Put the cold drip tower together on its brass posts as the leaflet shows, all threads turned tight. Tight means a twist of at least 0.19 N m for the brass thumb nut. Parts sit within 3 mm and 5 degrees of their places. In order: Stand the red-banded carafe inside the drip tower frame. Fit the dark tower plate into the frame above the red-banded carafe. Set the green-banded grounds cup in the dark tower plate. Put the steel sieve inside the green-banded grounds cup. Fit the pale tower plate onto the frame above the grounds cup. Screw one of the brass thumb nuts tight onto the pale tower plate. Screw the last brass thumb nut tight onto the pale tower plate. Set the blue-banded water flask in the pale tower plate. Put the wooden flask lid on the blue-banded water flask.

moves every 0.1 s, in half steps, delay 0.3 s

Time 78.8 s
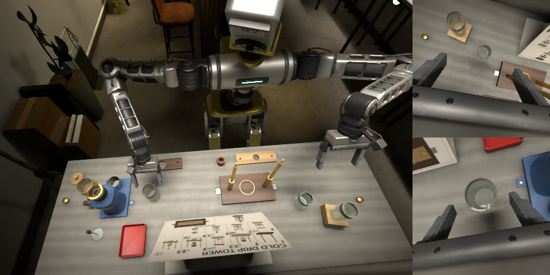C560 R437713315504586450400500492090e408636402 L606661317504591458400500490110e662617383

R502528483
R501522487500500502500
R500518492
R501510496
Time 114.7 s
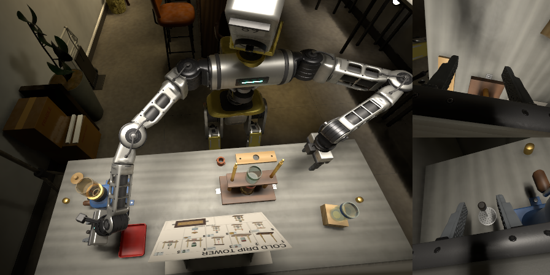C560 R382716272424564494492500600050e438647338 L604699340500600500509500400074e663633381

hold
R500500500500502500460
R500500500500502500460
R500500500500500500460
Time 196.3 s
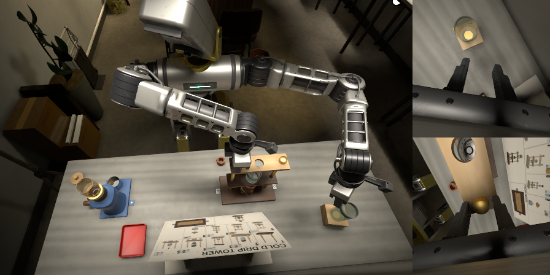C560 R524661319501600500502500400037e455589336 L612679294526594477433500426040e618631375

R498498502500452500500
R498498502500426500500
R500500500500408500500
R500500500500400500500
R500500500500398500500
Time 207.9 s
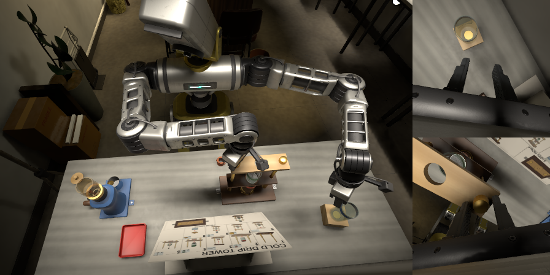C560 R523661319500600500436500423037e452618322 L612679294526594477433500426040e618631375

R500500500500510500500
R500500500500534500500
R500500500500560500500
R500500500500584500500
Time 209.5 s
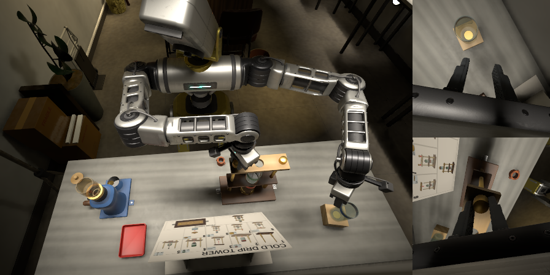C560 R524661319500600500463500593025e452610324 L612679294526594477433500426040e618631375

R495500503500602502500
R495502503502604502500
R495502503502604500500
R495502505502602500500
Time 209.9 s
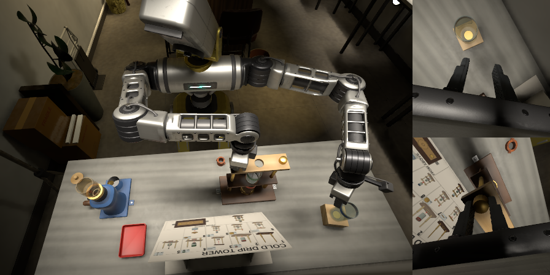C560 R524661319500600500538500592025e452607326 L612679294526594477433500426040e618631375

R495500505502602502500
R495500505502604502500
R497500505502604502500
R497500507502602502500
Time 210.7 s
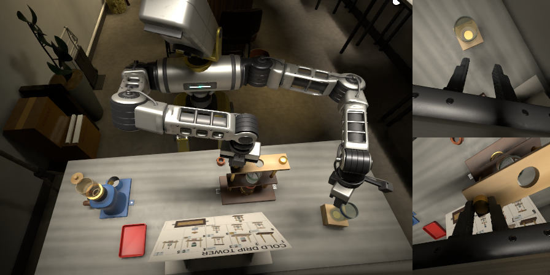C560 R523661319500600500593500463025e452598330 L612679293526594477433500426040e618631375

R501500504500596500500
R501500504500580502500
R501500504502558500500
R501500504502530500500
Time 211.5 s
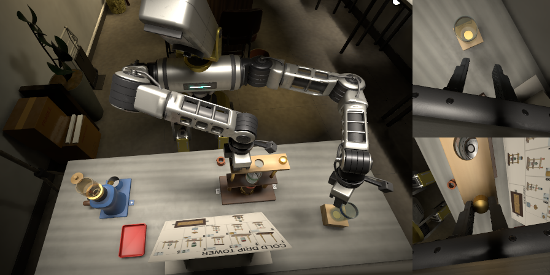C560 R523662319501600500506500400025e454591335 L612679294526594477433500426040e618631375

hold
hold
R500500500502498500500
R500500500500480500500
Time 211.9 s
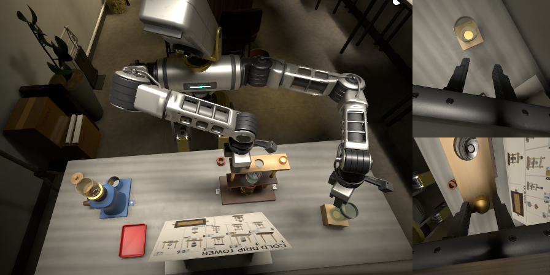C560 R523662319501600499506499400037e454590335 L612679294526594477433500426040e618631375

R500500500500454500500
R500502500500426500500
R500500500500408500500
R500500500500400500500
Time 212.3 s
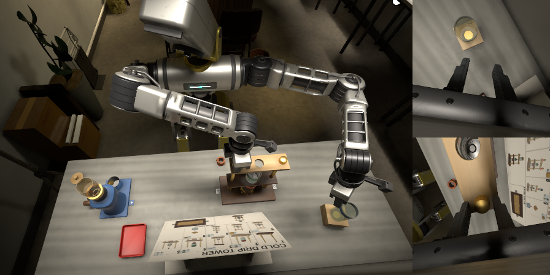C560 R523661319501600500517500401037e454592334 L612679294526594477433500426040e618631375

R500500500500396500500
R500500500500396500500
R500500500500396500500
R500500500500396500500
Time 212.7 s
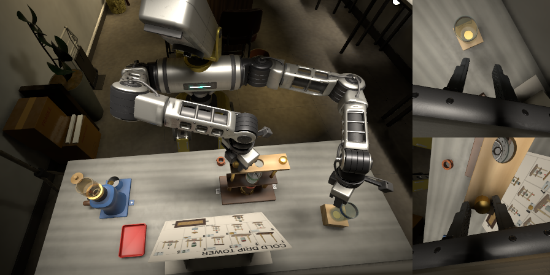C560 R523662319500600501576500435037e452597330 L612679294526594477433500426040e618631375

R500500500498398500500
R500500500498398500500
R500502500500396500500
R500500500502396500500
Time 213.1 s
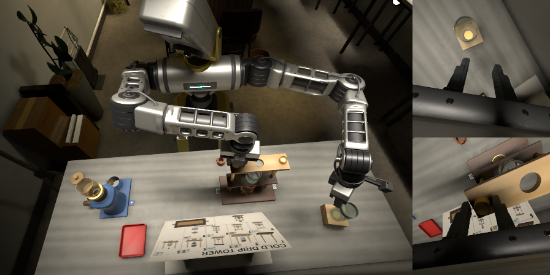C560 R523662319500600501600500508037e452602328 L612679294526594477433500426040e618631375

R500500500500396500500
R500500500500396500500
R500500500500398500500
R500502500500398500500
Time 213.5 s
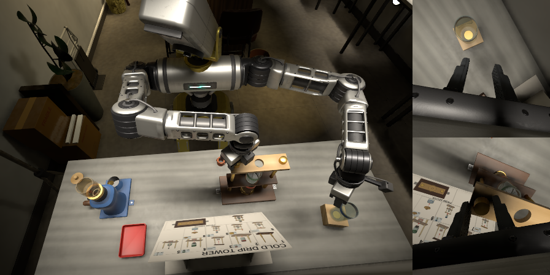C560 R523662319499600501566500575037e452607326 L612679294526594477433500426040e618631375

R500500500500396500500
R500500500500396500500
R500500500500396500500
R500500500500396500500
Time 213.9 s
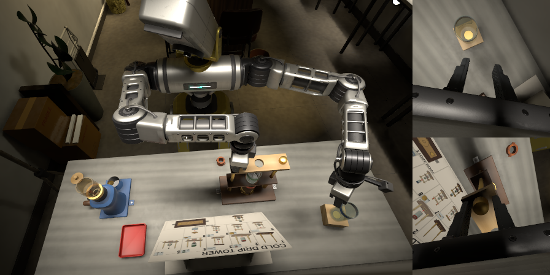C560 R523662319499600500494500600037e452611324 L612679294526594477433500426040e618631375

R500500500500396500500
R500500500500398500500
R500500500500398500500
R500500500500396500500
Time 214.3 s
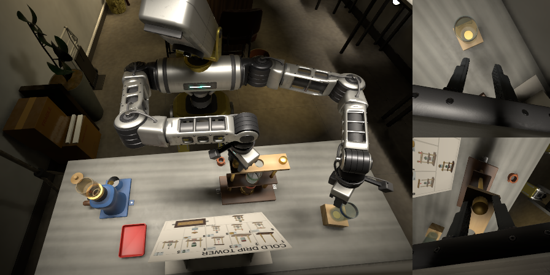C560 R523662319500600499419500559037e452614323 L612679294526594477433500426040e618631375

R500500500500396500500
R500500500500396500500
R500500500500398500500
R500500500500410500500
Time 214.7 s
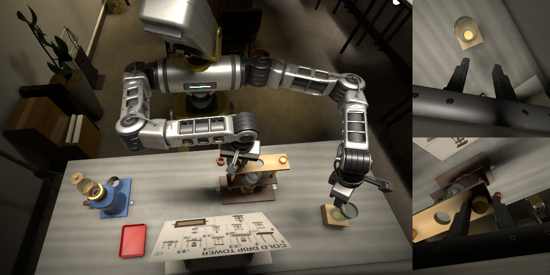C560 R523662319500600499400500495037e452617323 L612679294526594477433500426040e618631375

R500502500500428500500
R500502500500458500500
R500500500500484500500
hold
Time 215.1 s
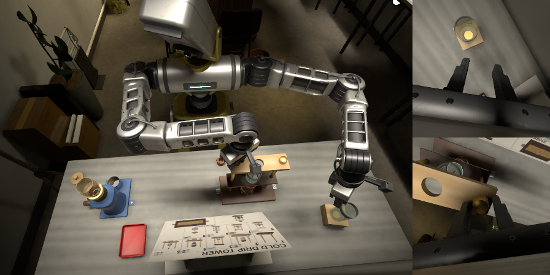C560 R523662319501600500427500431037e452619322 L612679294526594477433500426040e618631375

hold
R500500500500502500463
hold
hold
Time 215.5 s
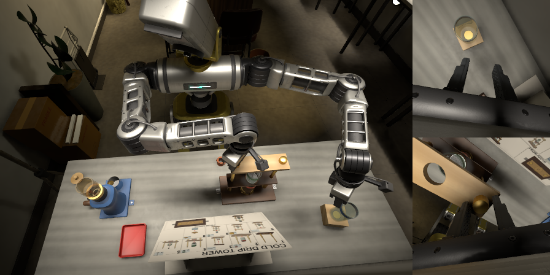C560 R523662319501600500437500422037e452619322 L612679294526594477433500426040e618631375

hold
R500500500500510500500
R500500500500532500500e500488502
R500500500500558500500
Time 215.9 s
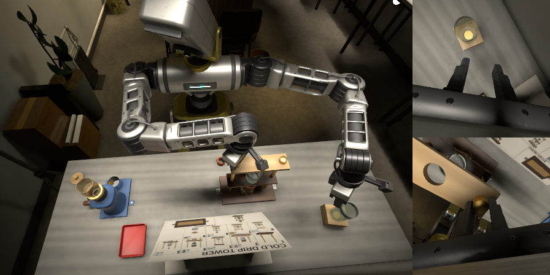C560 R523662319501600500436500423025e452619322 L612679294526594477433500426040e618631375

R500500500500584502500
R500500500500598502500
R500500498500602500500
R498500498500602500500
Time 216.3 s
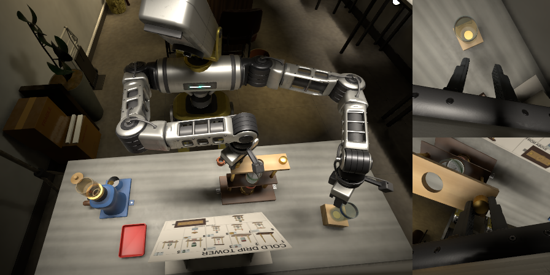C560 R523662319501600500411500455025e452617323 L612679294526594477433500426040e618631375

R498500498500604500500
R498500498500604500500
R498500498500604502500
R496500499500602502500
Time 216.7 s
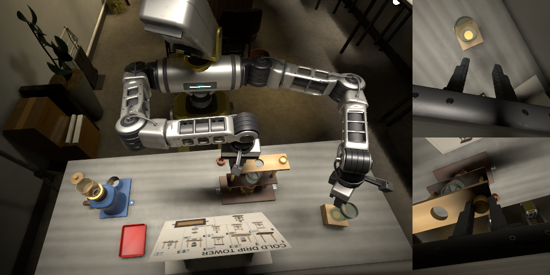C560 R524662320500600500404500529025e452615323 L612679294526594477433500426040e618631375

R496500499500602500500
R494500499500604502500
R494500501500604502500
R494500501500604502500
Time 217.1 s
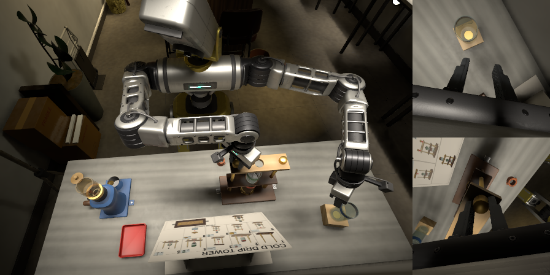C560 R524662319500600500444500583025e452612324 L612679294526594477433500426040e618631375

R494500501500602502500
R495500503502602502500
R495500503502604502500e498476509
R495500503502604502500
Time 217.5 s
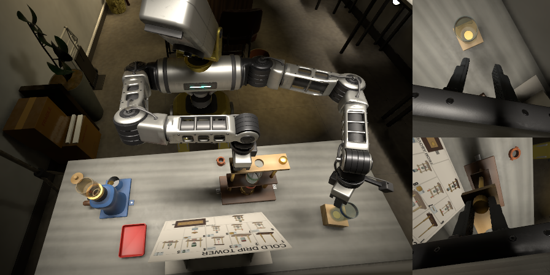C560 R524662319500600500518500598025e452609325 L612679294525594477433500426040e618631375

R495500505500602502500
R495500505500602502500
R495500505502602500500
R497500505502602500500
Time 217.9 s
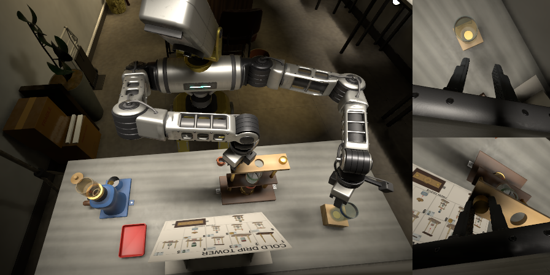C560 R524662319500600500582500557025e452604327 L612679294526594477433500426040e618631375

R497500507502602502500
R497500507502602502500
R499500506502602500500
R499500506502604500500
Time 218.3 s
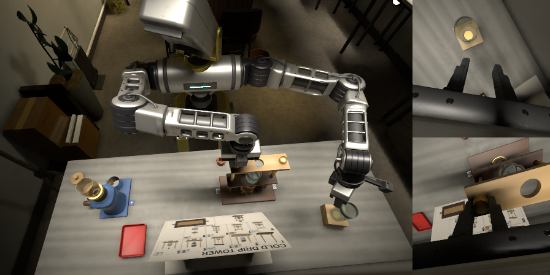C560 R523662319500600500599500484025e452600329 L612679294526594477433500426040e618631375

R498500502500606502500
R496500501500598502500
R496500501500582500500
R498500502500560500500
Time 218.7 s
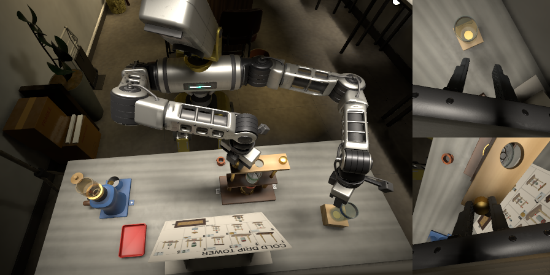C560 R524662319501600500560500420025e453595332 L612679294526594477433500426040e618631375

R501500504500530500500
R500500502500510500500
hold
hold
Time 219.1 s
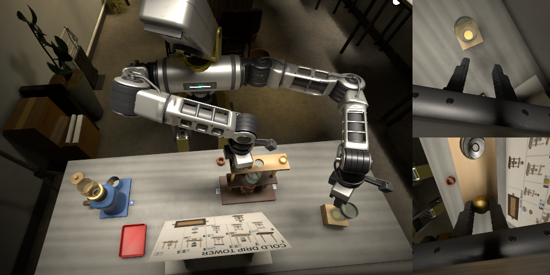C560 R523662319500600500511500401025e454592334 L612679294526594477433500426040e618631375

R500500502500500500515
hold
hold
R500500500
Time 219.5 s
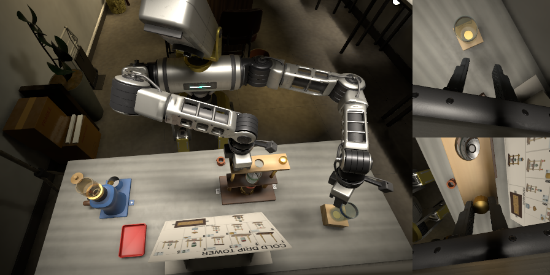C560 R523662319500600500510500400029e454592334 L612679294526594477433500426040e618631375

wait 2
R500482500 L511508502500502500540
R498464500 L523520503500508500540
R496462499 L540534505500514500533
R491470498500496500500 L552544504500522500500
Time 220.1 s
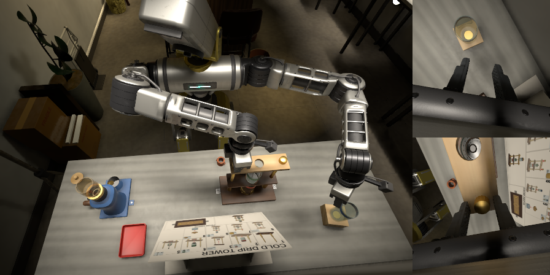C560 R523662319500600500510500400040e454592334 L612679294526594477433500426042e618631375

R480480494500484502500 L556546504500524500500
R468490493498468502500 L552542504498522500500
R461498492499450504500 L540532503498516500500
R461500492497434507500 L525522502500508500500
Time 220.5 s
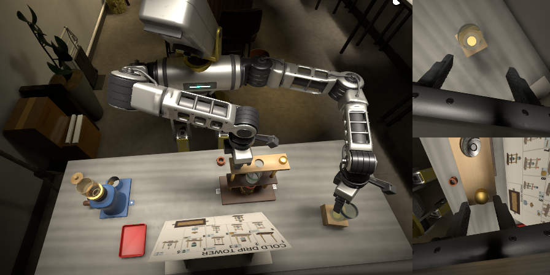C560 R522654319500600500513500401040e451589335 L622687294522594475424501435090e620633380

R461504492497426507500 L513510501
R463506492500424508500 L504504501
R463506492500424508500
R463508492500424508500
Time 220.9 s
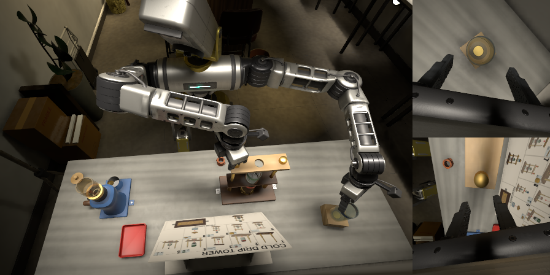C560 R513654317497600497557500418040e444591333 L629693295519594472418500443090e620634382

R466512493500424510500
R466514493500424510500
R466514493500422510500
R465516492503422512500e476512493
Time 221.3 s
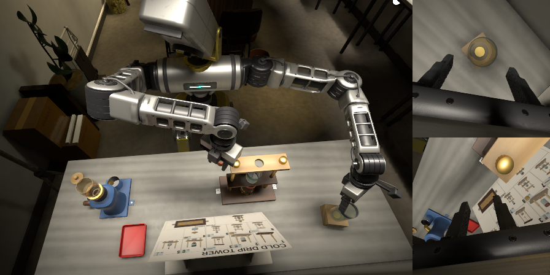C560 R506655316493600495590504456040e438594330 L630694295520594472418500443090e620634382

R468518493503424514500
R470518493503424514500
R470518493505424513500
R470520493505426513500
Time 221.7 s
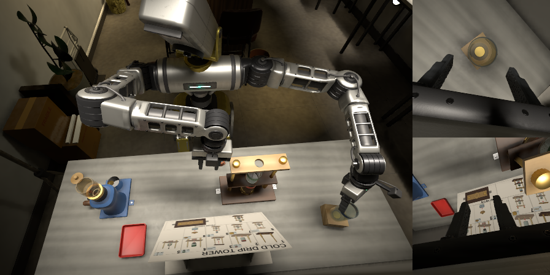C560 R497659314488599490597513520040e432597328 L629693295520594472418500443090e620634382

R470520493505426513500
R470520493506424515500
R470522493506424517500
R472524492508424517500
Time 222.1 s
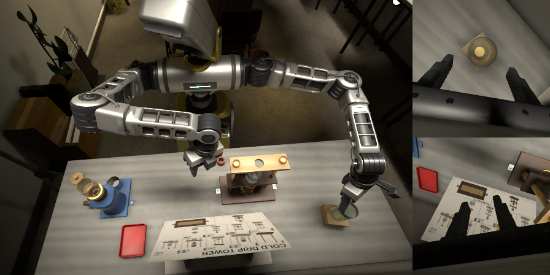C560 R491663313486598487574520564040e427602327 L629694295520594472418500443090e620634382

R472522492508426517500e480510501
R472522492508426519500e482508500
R473520492508426519500e482510500
R472522492508426519500
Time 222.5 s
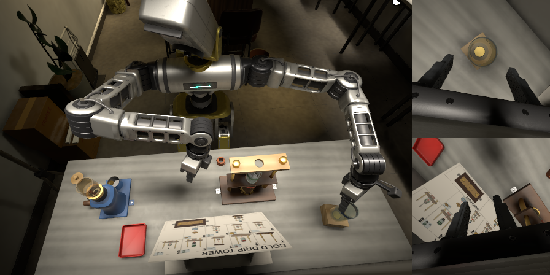C560 R485668311483597483525521594040e422605326 L629694295520594472418500443090e620634382

R471522490509426521500 L500500500
R473522490509426521500
R473522490508434519500
R471522490508444517500
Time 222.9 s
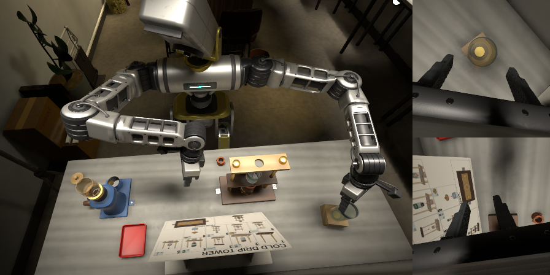C560 R478673309480595477461514591040e418608326 L629693295520594472418500443090e620634382

R472520492507460513500
R476518493504478507500
R487510495501490504500
hold
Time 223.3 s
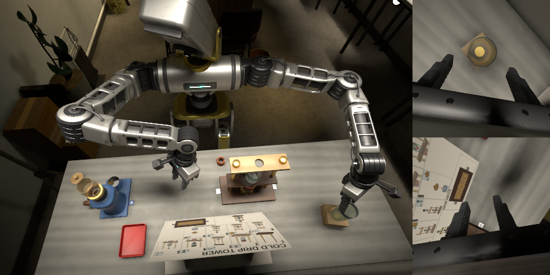C560 R472677307479594474428503570040e413611327 L629693295520594472418500443090e620634382

hold
hold
hold
L503514495
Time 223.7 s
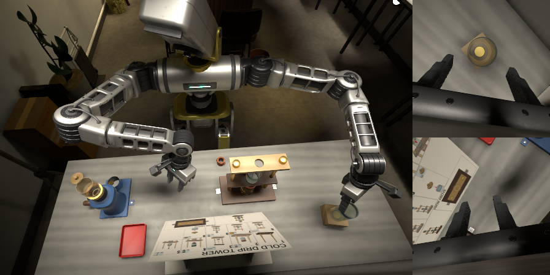C560 R470679306478594474423500564040e412611327 L630693295520594472418500443090e620634382

R500500500 L506530490
L509546486
L511554483
L512556481500502500500
L512554483
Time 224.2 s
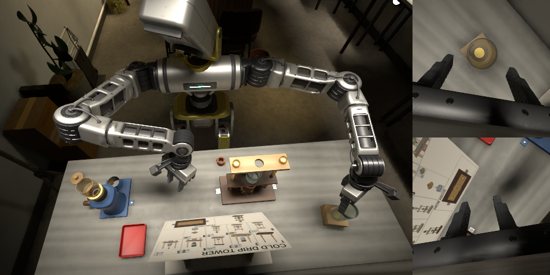C560 R470679306478594474423500564040e412611327 L630698294520594472418500443090e619636380

L509544486
L508534490
L506524492
L505518495
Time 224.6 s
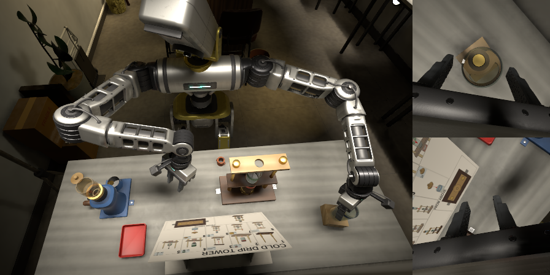C560 R470679306478594474423500564040e412611327 L633710290519594472418500443090e617639374

L501510496
hold
hold
hold
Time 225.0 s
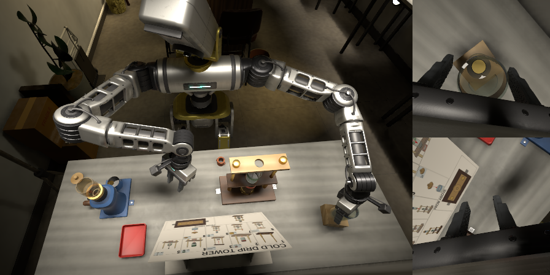C560 R470679306478594474423500564040e412611327 L634715288519594472418500443090e616641372

L500500500500500500460
L500500500500500500460
L500500500500500500460
L500500500500500500460
L500500500500500500490
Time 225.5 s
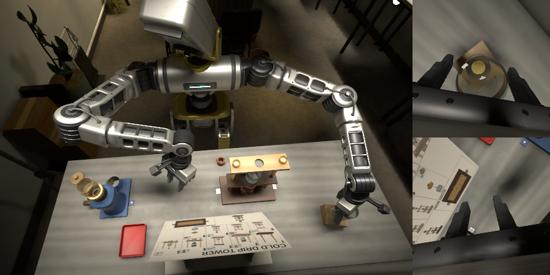C560 R470679306478594474423500564040e412611327 L634715288519594472418500443076e616641372

L500500500500500500490
L500490500500500500490
L500474500
L500446500
L498420500
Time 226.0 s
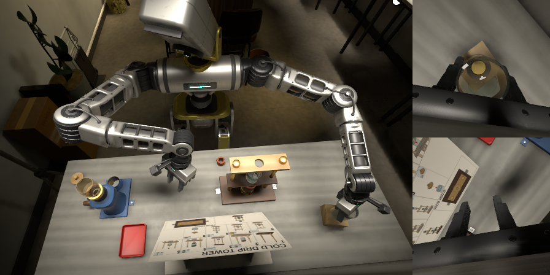C560 R470679306478594474423500564040e412611327 L634714288519594472418500443058e616641372

L493406504500502500500e509470521
L479402509500504500500e509468523
L462406515500508500500
L445414519500512500500
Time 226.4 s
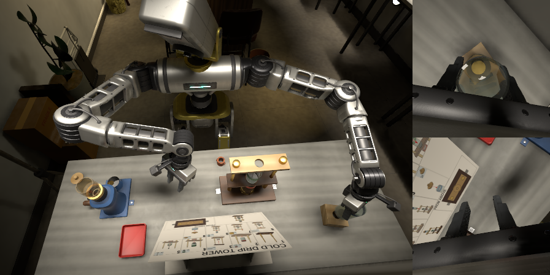C560 R470679306478594474423500564040e412611327 L633699289519594472417500444058e618636375

L431424522500514500500
L423432522500514500500
L416436519500514502500
L413438516500514502500
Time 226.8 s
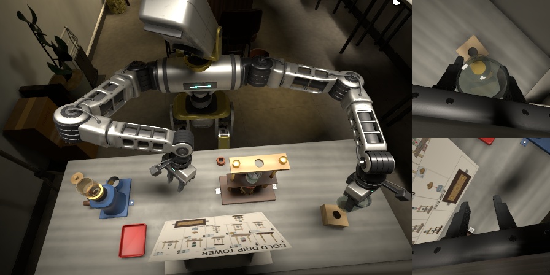C560 R470679306478594474423500564040e412611327 L622680293517594470413500451058e620632381

L412438512500514500500
L412438510500514500500
L412438510500516502500
L414438509500516500500e489476472
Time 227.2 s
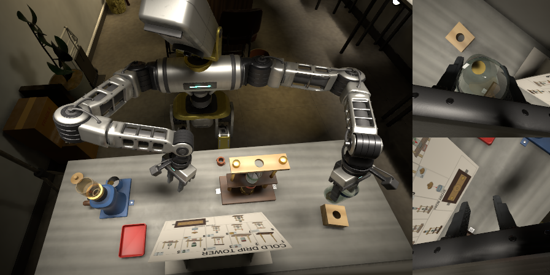C560 R470679306478594474423500564040e412611327 L604667296514594468408500460058e619629380

L414438511500514500500e487470468
L415438513500514500500
L415438515500514500500
L414440520500514500500
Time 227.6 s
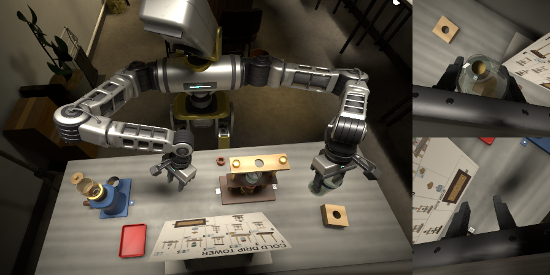C560 R470679306478594474423500564040e412611327 L585653299510594467404500471058e617624374

L414444526500514502500
L413450534500514502500
L415458542500514500500
L417468550500514500500e474464477
